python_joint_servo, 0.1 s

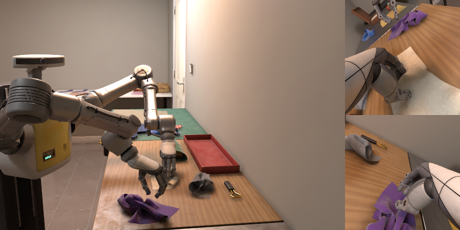R joints 111 57 -106 112 -116 51 -91, 612 -99 74, 8 8 -99, 99 8 8, 22, tips 15 31 135, 25 70 135, 7 70 135, -11 70 131. L joints 109 73 -122 127 96 -17 0, 558 189 21, 0 0 -100, -42 91 0, 45, tips 14 -20 134, 25 -81 135, 7 -81 135, -11 -82 131. Torso joints 553. Base. Camera 990 -1066 571, -30 93 -21, 95 31 1
right.servo_j([1.934, 0.992, -1.845, 1.946, -2.021, 0.893, -1.586])
right.gripper.move(0.022)
right.move_thumb(0.015, 0.031, 0.135)
right.move_index(0.025, 0.070, 0.135)
right.move_middle(0.007, 0.070, 0.135)
right.move_ring(-0.011, 0.070, 0.131)
left.servo_j([1.900, 1.268, -2.138, 2.216, 1.677, -0.301, -0.002])
left.gripper.move(0.045)
left.move_thumb(0.014, -0.020, 0.134)
left.move_index(0.025, -0.081, 0.135)
left.move_middle(0.007, -0.081, 0.135)
left.move_ring(-0.011, -0.082, 0.131)
torso.move(0.553)
base.move(0.000, 0.000, 0.000)

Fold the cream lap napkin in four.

left.servo_j([1.891, 1.264, -2.136, 2.215, 1.678, -0.298, -0.013])
left.move_middle(0.006, -0.082, 0.135)
